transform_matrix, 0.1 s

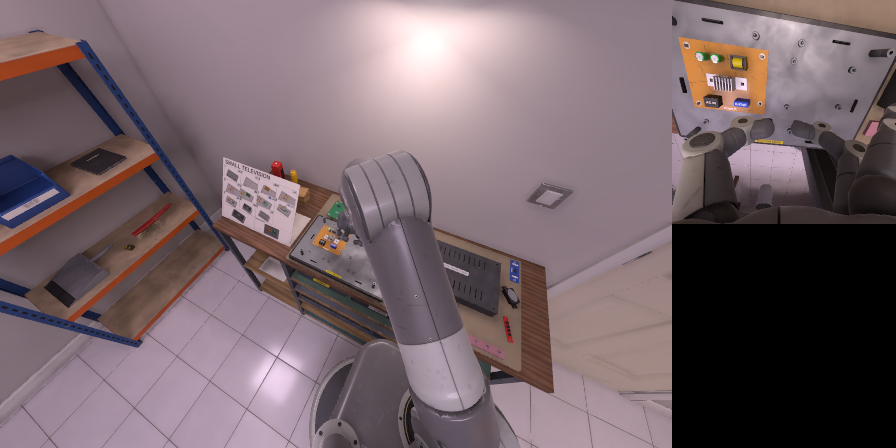R 480 373 981, 1 -2 -100, 10 -100 2, 19, tips 0 -24 158, 30 126 156, 0 19 160, -30 125 157. Base. Head 28 52. Camera 6 192 1742, 54 29 -79, 47 -88 0
matrix: 0.995 0.097 0.005 0.480 0.097 -0.995 -0.019 0.373 0.003 0.020 -1.000 0.981; gripper: 0.019; thumb: 0.000 -0.024 0.158; index: 0.030 0.126 0.156; middle: 0.000 0.019 0.160; ring: -0.030 0.125 0.157
base: 0.000 0.000 0.000
head: 0.488 0.907

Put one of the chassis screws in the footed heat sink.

matrix: 0.988 0.158 0.003 0.466 0.158 -0.987 -0.031 0.314 -0.002 0.031 -1.000 0.990; gripper: 0.014; thumb: 0.000 -0.020 0.158; index: 0.030 0.124 0.156; middle: 0.000 0.017 0.160; ring: -0.030 0.124 0.158
head: 0.485 0.907
